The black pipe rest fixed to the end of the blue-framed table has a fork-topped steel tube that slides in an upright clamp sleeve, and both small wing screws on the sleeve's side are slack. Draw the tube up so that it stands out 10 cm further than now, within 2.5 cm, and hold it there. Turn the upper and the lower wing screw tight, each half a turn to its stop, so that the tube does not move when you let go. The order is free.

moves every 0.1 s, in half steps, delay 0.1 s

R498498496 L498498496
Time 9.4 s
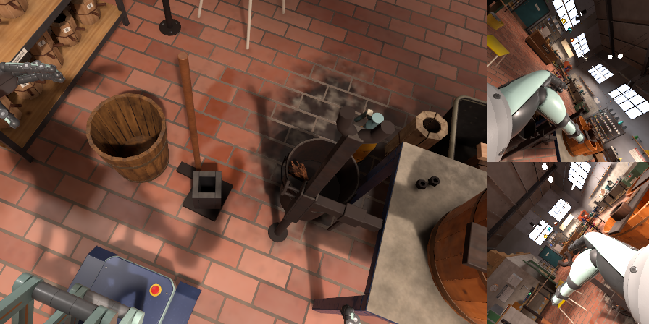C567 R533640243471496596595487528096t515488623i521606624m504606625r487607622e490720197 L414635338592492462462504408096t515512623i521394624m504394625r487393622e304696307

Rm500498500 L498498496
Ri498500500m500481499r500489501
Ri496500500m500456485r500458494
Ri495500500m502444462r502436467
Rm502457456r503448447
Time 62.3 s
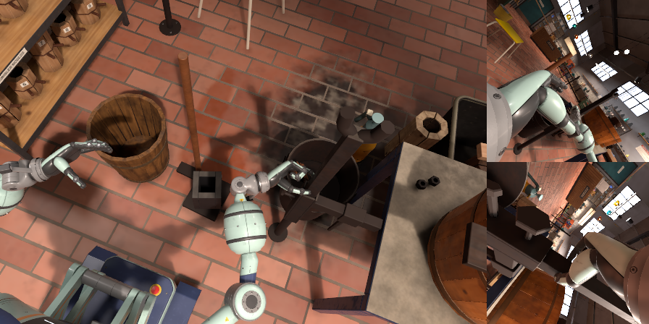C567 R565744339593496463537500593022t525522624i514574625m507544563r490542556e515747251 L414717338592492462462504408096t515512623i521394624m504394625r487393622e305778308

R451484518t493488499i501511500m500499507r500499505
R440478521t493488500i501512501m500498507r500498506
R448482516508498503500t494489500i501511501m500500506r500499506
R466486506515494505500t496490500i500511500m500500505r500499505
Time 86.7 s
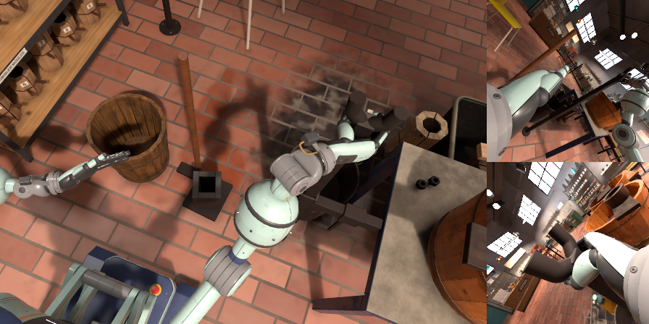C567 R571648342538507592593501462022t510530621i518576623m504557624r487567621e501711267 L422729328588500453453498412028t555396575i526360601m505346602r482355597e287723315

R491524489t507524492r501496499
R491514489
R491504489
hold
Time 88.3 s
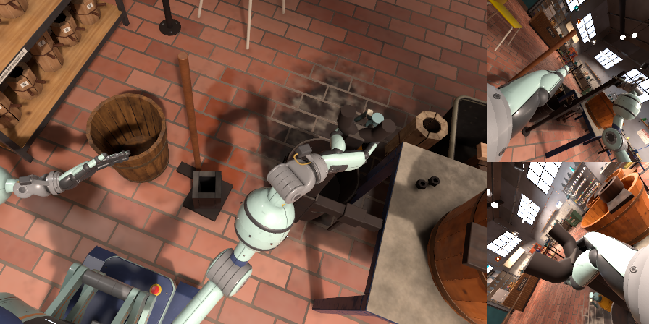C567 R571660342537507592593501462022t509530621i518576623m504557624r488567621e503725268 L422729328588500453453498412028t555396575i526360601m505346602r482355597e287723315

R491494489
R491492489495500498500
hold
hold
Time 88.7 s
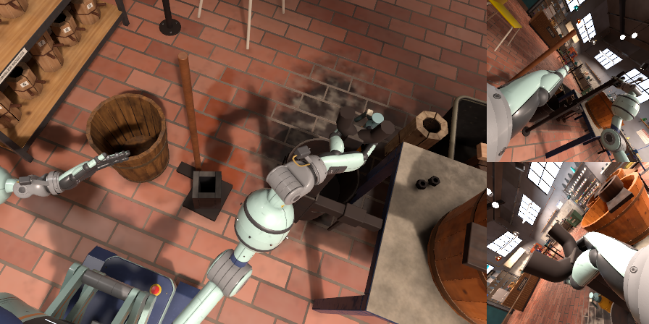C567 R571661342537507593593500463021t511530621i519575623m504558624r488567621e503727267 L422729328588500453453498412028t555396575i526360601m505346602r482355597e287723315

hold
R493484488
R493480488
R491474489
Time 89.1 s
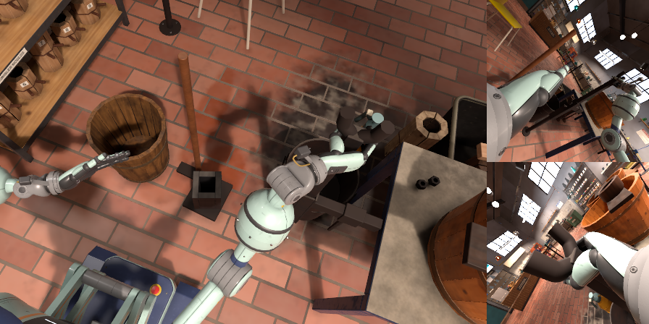C567 R571661342537508593593501463021t511530621i519575623m504558624r488567621e503727267 L422729328588500453453498412028t555396575i526360601m505346602r482355597e287723315

R491470489
R491468489497500499500
R491472489
hold
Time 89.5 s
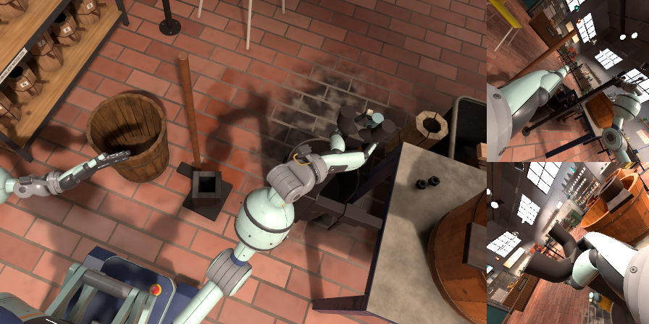C567 R571660342538507592593501462021t509530621i518575623m504558624r488567621e503725268 L422729328588500453453498412028t555396575i526360601m505346602r482355597e287723315

hold
R491492489t506518495i501490500m501495498r500497499
R491500489t502506499i501497500m500498499r500499500
R493504488t499500500i500500499m499500500r500501500
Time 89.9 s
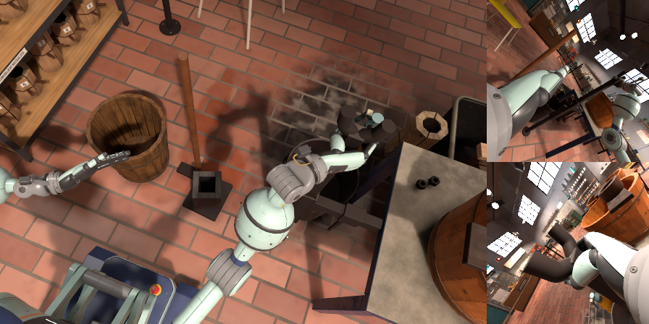C567 R571660342537507593593501462022t510530621i518576624m504558624r488567621e503725268 L422729328588500453453498412028t555396575i526360601m505346602r482355597e287723315

R491502489t500499500i500500499m499500500
R493508490m500501500r500501500
R494514492t501500500i501500501
R494518492t500498500i501502501m501501499r500502499
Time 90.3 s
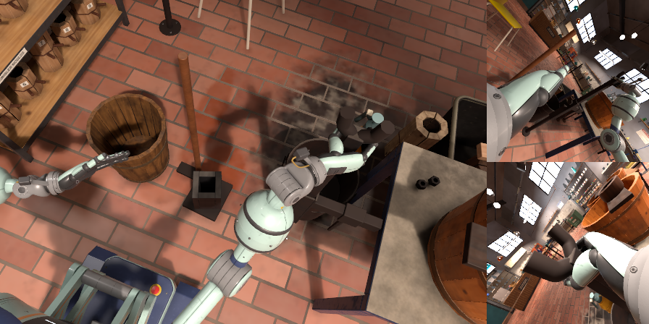C567 R571661342537506593593500463027t509528621i517578623m503561625r488570622e503727267 L422729328588500453453498412028t555396575i526360601m505346602r482355597e287723315

R496522491t502492501i501507502m500507499r500506499
R495524487t504484502i502512501m500515498r500508499
R491522480t505483502i502514501m500523497r500511499
R487520464t503485502i502512501m501520498r500517499e511528489
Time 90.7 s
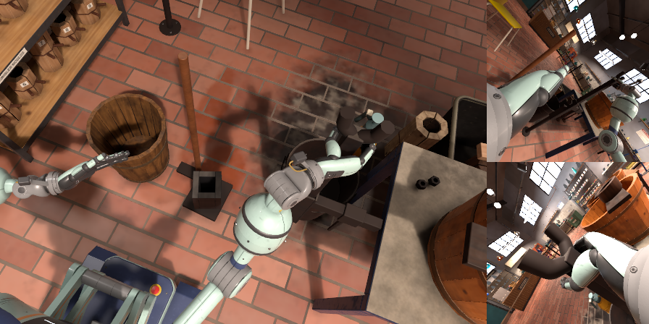C567 R570663340537507593593499463049t512517623i519587625m504575625r488578622e504730267 L421729328588500453453498412028t555396575i526360601m505346602r482355597e287724315

R481518450t502488501i501509501m501519499r500514500
R475514435t501490501i501509500m500510501r500510500
R470510428498500501500t501493500i501505500m500504502
R470506430i500501500m499499502
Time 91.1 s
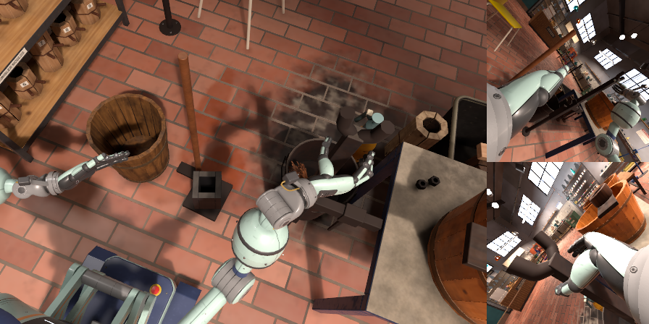C567 R565666329537508592593500462082t515502624i521601625m504596624r488594621e506737264 L421729328588500453453498412028t555396575i526360601m505346602r482355597e287724315

R475502441497500499500i500498500
R478494464494500496500i500497500m500499500
R476486484489498489500i500498500
R468476496482498479500i500498500
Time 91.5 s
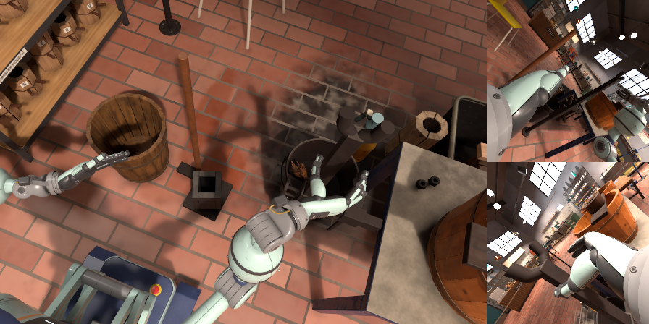C567 R560666319538509592593497462082t515499624i521599626m504595625r488595621e508742261 L421729328588500453453498412028t555396575i526360601m505346602r482355597e287724315

R462472497478500474500i500498500
R460470497475500472500i500497500e511490489
R459474500475500472500i500497500e513490486
R460480502473500472500e511490489
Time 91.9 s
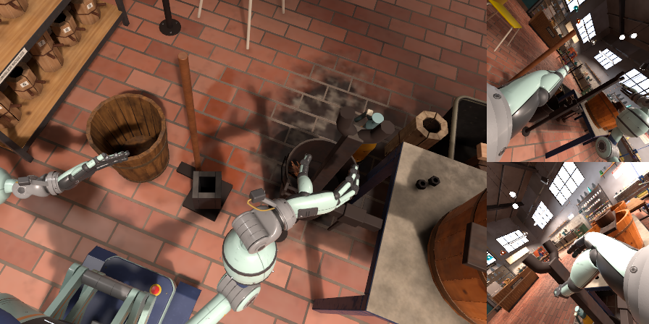C567 R553661319540517590590474465081t515499624i521596626m504595625r488595621e510740259 L421729328588500453453498412028t555396575i526360601m505346602r482355597e287724315

R461488506474498474500e505494496
R464490507472498475500
R464494507472500475500
R466498508472502475500
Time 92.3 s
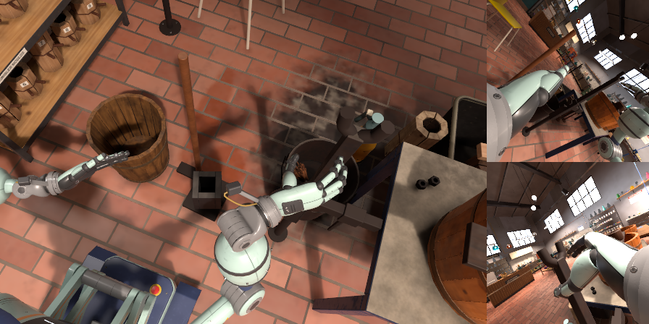C567 R545660320545526586582451472080t515499624i521595626m504595625r488595621e513738257 L421729328588500453453498412028t555396575i526360601m505346602r482355597e287724315

R468502511472502475500
R471506512471502478500
R473508514471502478500
R474512515469500478500
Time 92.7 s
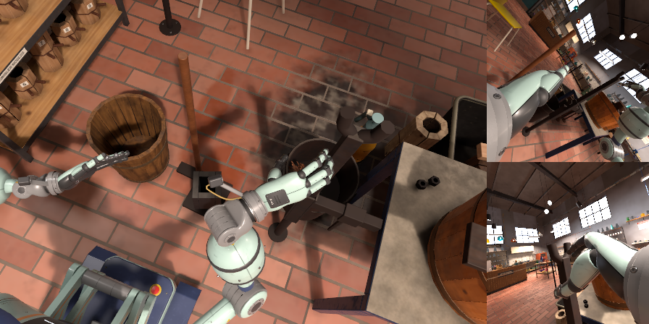C567 R539661322552534578572432482080t515499624i521595626m504595625r488595621e514736256 L421729328588500453453498412028t555396575i526360601m505346602r482355597e287724315

R477516516469502478500
R479518518469502478500
R481522517468502481500e503498497
R482524519468502481500e503496497
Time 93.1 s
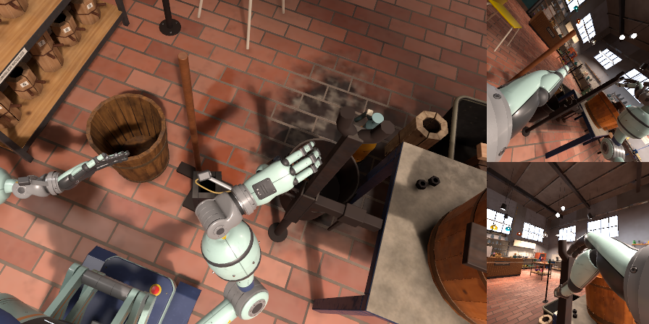C567 R535665326559542569559419498080t515499624i521595626m504595625r488595621e515735255 L421729328588500453453498412028t555396575i526360601m505346602r482355597e287724315

R484528520468502481500
R487530521468502481500
R489532520466504482500
R491534519466504482500
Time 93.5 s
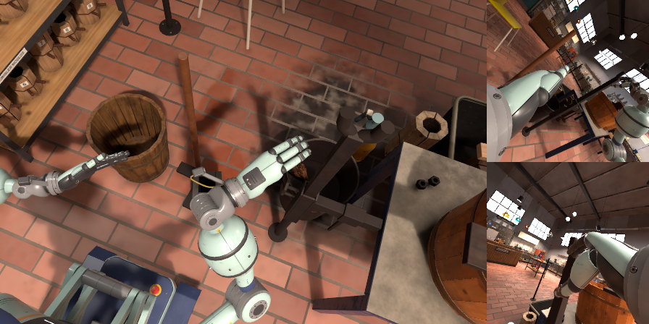C567 R532672330567548556548414516080t515499624i521595626m504595625r488595621e516734253 L421729328588500453453498412028t555396575i526360601m505346602r482355597e287724315

R491536519467502484500
R493538520467502484500
R496540521467504484500
R498542520465504484500
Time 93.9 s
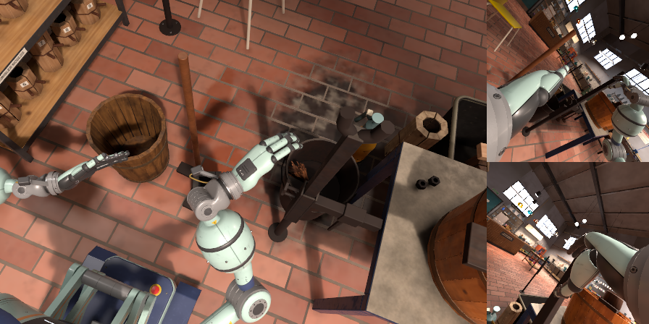C567 R531680335575550542537414536080t515499624i521595626m504595625r488595621e516734253 L421729328588500453453498412028t555396575i526360601m505346602r482355597e287724315

R498544520466504486500
R499546518466504486500e497502503
R500548520466502486500
R503548518466502486500
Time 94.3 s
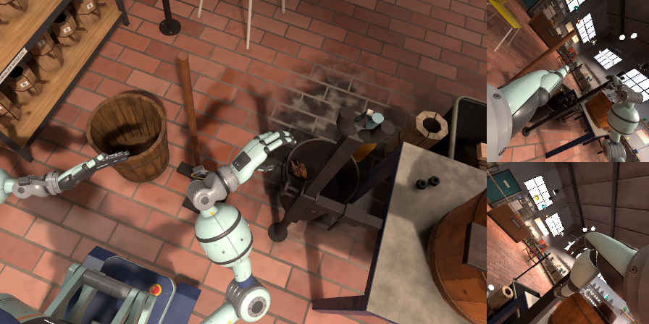C567 R531690339582550527529422555080t515499624i521595626m504595625r488595621e516734253 L421729328588500453453498412028t555396575i526360601m505346602r482355597e287723315

R503552518464504487500
R504552516464504487500
R504552516464502487500
R506554515465502489500
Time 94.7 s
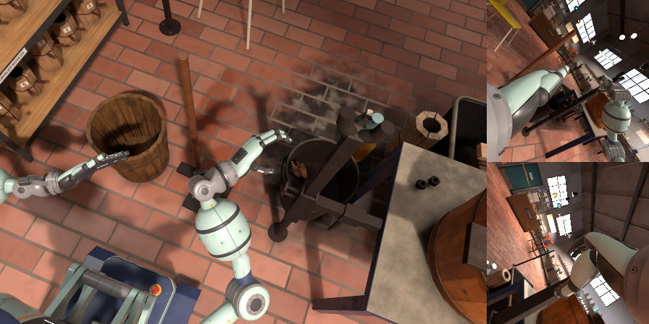C567 R532700342588546512524436573080t515499624i521595626m504595625r488595621e515735254 L421729328588500453453498412028t555396575i526360601m505346602r482355597e287723315

R506556515467504488500
R506556515465504489500
R507558512465502489500
R508558509465502489500e490506513
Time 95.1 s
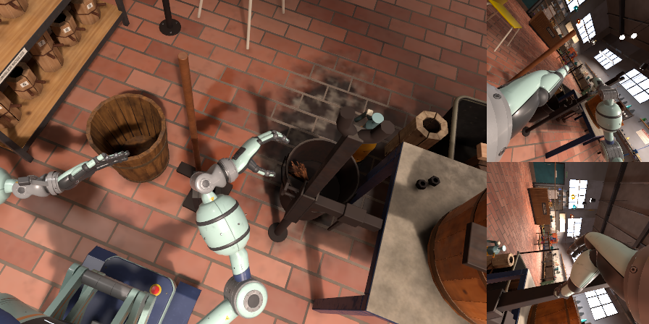C567 R534712346592539498521454586080t515499624i521595626m504595625r488595621e514737255 L421729328588500453453498412028t555396575i526360601m505346602r482355597e287723315

R510560509465504489500
R510560509463504490500
R508562509463502490500
R509562507463502490500
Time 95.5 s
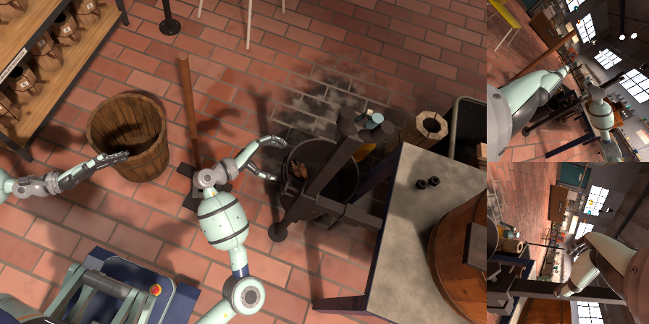C567 R536725348595529487521476595080t515499624i521595626m504595625r488595621e513738256 L421729328588500453453498412028t555396575i526360601m505346602r482355597e287723315

R510562504466502491500
R512562502466504491500
R511562500464504491500
R510562498464504491500
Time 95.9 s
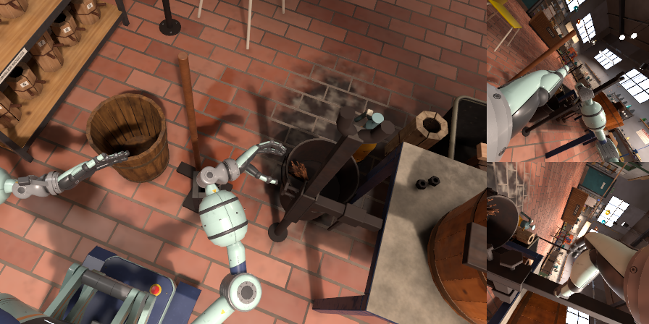C567 R539738349596517478523499597080t515499624i521595626m504595625r488595621e511741257 L421729328588500453453498412028t555396575i526360601m505346602r482355597e287723315

R510564498464502491500e482512519
R512564497464502491500
R513562495464502491500
R511564491464504491500
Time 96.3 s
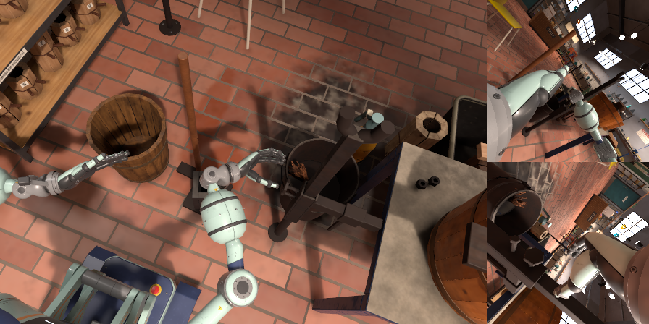C567 R542751349596504473526523594080t515499624i521595626m504595625r488595621e509744259 L421729328588500453453498412028t555396575i526360601m505346602r482355597e287723315

R511562491464504491500
R509556490466502493500
R509550490470502495500
R507538491479502496500
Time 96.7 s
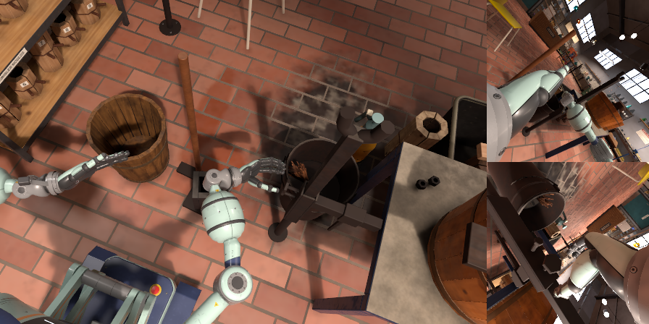C567 R544763348595490471530544585080t515499624i521595626m504595625r488595621e506748261 L421729328588500453453498412028t555396575i526360601m505346602r482355597e287723315

R503524492485502495500
R501510493492500497500
hold
hold
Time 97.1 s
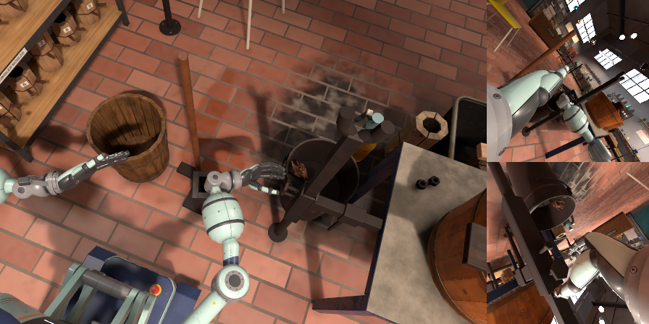C567 R545768347595485471532551580080t515499624i521595626m504595625r488595621e505750262 L421729328588500453453498412028t555396575i526360601m505346602r482355597e287723315

hold
Rm500499500
Rt500497500i499503500m500486497r500493500
Rt500493500i497507499m500461482r500468492
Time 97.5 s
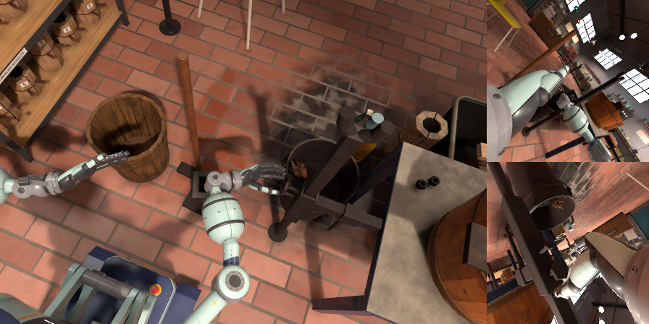C567 R545768347595485471532551580080t515499624i521595626m504594625r488595621e505750262 L421729328588500453453498412028t555396575i526360601m505346602r482355597e287723315

Rt500490499i495510498m501454463r501449469
Rt500491499m502467457r502456451
Rm502485471r502478457
Rr501495475
